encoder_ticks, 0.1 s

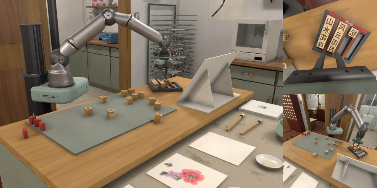R joints -28 46 -18 75 14 61 49, 638 187 85, 0 0 -100, 65 76 0, 35. Torso joints 511. Base. Camera 835 -1341 468, -21 93 -30, 98 22 1
1731,2572,1848,2900,2212,2745,2604,35,511,0,0,2048

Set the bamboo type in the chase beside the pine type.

1805,2537,1886,2957,2178,2713,2395,35,511,0,0,2048
